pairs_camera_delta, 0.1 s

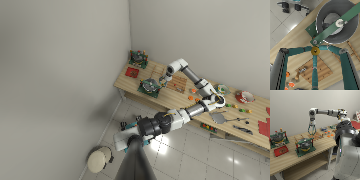R 297 -58 964, 0 40 92, 5 -92 39, 23, tips 0 -17 199, 16 9 201, -15 9 200. Camera 1891, -1 -40 -92

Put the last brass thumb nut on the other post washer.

position x=-13 y=+10 z=+10 rotation rx=-0.7 ry=-9.1 rz=-20.9 grip=-15 thumb thumb_x=+0 thumb_y=+13 thumb_z=-4 index index_x=-20 index_y=-12 index_z=-8 middle middle_x=+18 middle_y=-10 middle_z=-7
